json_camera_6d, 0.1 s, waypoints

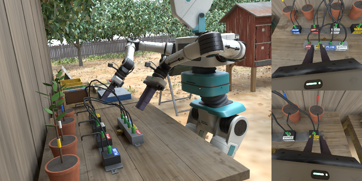R -198 53 1312, -59 80 9, -14 -21 97, 26. L 22 81 1082, -52 85 -12, -47 -16 87, 26. Base. Camera 1266, -9 -97 -23
{"right": {"position": [-0.198, 0.053, 1.312], "rotation": [-0.793, -0.564, -0.232, -0.136, -0.208, 0.969], "gripper": 0.026}, "left": {"position": [0.022, 0.081, 1.082], "rotation": [-0.717, -0.508, -0.478, -0.465, -0.163, 0.870], "gripper": 0.026}, "base": [0.000, 0.000, 0.000]}

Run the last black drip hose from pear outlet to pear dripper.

{"right": {"position": [-0.184, 0.011, 1.323], "rotation": [-0.855, -0.469, -0.224, -0.136, -0.213, 0.968], "gripper": 0.060}, "left": {"position": [0.044, 0.044, 1.067], "rotation": [-0.727, -0.489, -0.482, -0.468, -0.159, 0.869], "gripper": 0.060}, "base": [0.000, 0.000, 0.000]}
